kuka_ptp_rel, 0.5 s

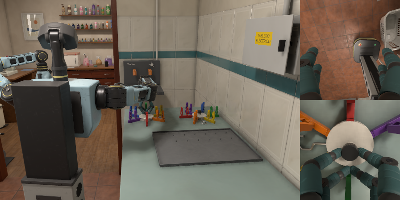R joints 81 31 -76 47 -102 92 95, 617 -303 48, -1 -1 -100, -18 98 -1, 22, tips 18 -19 130, 19 19 130, -19 5 126, -19 -5 126. L joints 140 65 -120 113 114 -97 134, 406 285 225, 0 0 -100, 0 -100 0, 112, tips 19 66 131, 19 -66 131, -19 -66 131, -19 66 131. Torso joints 702. Base. Camera -914 -486 582, 95 10 -28, 10 -100 -1

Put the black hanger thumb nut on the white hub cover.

R: PTP_REL {A1 -0.63, A2 3.86, A3 0.10, A4 3.88, A5 0.89, A6 0.12, A7 53.91}
R: GRIP(7.5)
L: PTP_REL {A1 0.08, A2 0.01, A3 0.04, A4 -0.03, A5 0.06, A6 -0.10, A7 -0.01}
